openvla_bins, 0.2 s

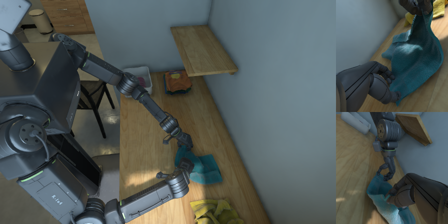R 68 263 772, 5 52 85, 41 -79 46, 0, tips 10 35 105, 18 41 105, 1 43 106, -11 38 102, -24 40 92. L 90 201 927, -1 63 78, -96 -21 16, 29, tips 13 -19 104, 17 -62 105, 3 -59 105, -11 -54 102, -23 -62 92. Base. Camera 864, 2 -62 -78

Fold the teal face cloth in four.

128 128 128 128 128 128 0 128 128 128 128 128 128 128 128 128 128 128 128 128 128 128 128 128 128 128 128 128 31 128 127 128 127 129 128 128 130 128 128 131 128 128 130 128 128 128 128
